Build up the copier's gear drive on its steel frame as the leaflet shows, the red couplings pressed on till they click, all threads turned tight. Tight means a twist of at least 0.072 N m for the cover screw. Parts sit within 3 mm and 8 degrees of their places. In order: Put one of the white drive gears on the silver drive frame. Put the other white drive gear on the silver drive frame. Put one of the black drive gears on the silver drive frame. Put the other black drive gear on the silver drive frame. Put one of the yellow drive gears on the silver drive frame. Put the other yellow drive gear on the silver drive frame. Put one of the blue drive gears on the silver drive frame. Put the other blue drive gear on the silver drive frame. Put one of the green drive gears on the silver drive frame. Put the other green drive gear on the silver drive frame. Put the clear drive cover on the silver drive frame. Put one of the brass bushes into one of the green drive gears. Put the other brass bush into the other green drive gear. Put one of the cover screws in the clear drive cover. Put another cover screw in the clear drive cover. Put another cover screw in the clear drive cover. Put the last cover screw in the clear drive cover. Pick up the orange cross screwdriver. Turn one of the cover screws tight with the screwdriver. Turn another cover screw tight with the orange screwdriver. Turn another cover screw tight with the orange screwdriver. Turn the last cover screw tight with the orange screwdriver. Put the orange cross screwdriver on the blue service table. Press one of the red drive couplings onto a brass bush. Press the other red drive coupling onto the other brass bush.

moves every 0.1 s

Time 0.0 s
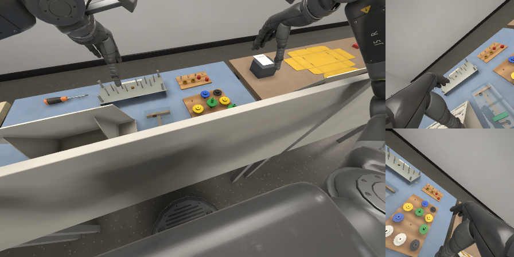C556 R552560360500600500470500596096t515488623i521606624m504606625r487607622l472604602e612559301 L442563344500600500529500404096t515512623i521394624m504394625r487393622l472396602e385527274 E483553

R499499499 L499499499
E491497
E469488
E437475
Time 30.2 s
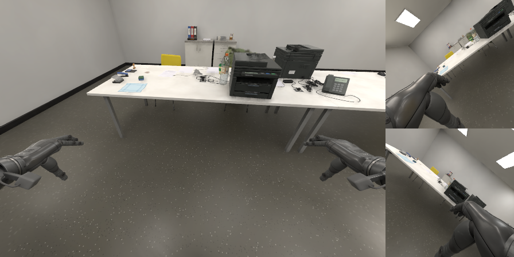C538 R598596329498591542496457590096t515488623i521606624m504606625r487607622l472604602e625588217 L393596331503591542495542410096t515512623i521394624m504394625r487393622l472396602e359566217 E500536

B554505553
B558506558
B562506561
B565506563
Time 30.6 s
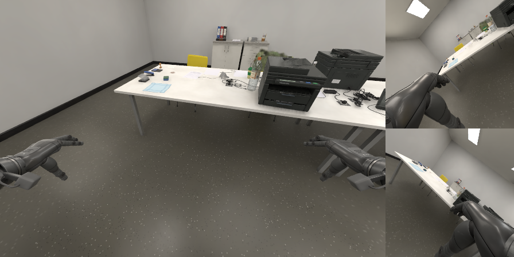C538 R598596329498591542496458590096t515488623i521606624m504606625r487607622l472604602e625588217 L393596330503591542495542409096t515512623i521394624m504394625r487393622l472396602e359566217 E500536

B569507567
B570508568
B571508570
B572508571
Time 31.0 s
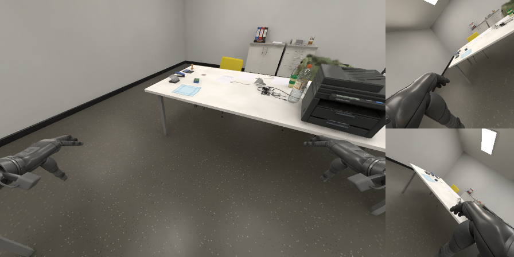C538 R598596329498591542496458590096t515488623i521606624m504606625r487607622l472604602e624588217 L393596330503591542495542410096t515512623i521394624m504394625r487393622l472396602e358566217 E500536

B571507569
B572507569
B569507567
B567507566
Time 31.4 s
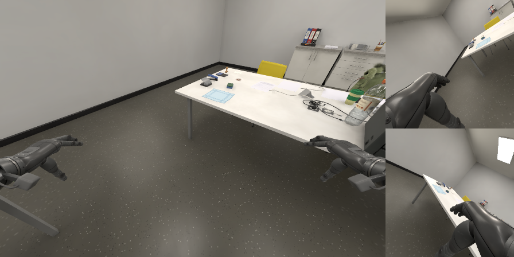C538 R598596328498591542496458591096t515488623i521606624m504606625r487607622l472604602e624588216 L393596330503591542495542409096t515512623i521394624m504394625r487393622l472396602e358566216 E500536

B564507563
B560506558
B555505554
B552505551
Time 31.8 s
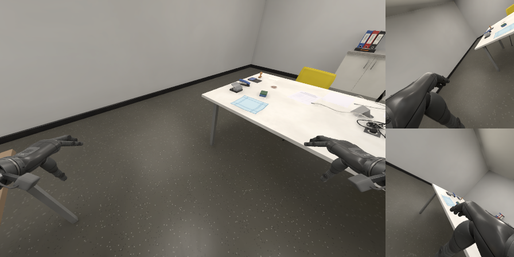C538 R598596328498591542496458591096t515488623i521606624m504606625r487607622l472604602e625588216 L393596330503591542495542409096t515512623i521394624m504394625r487393622l472396602e359566215 E500536

B546504546
B541503540
B534502533
B529502528
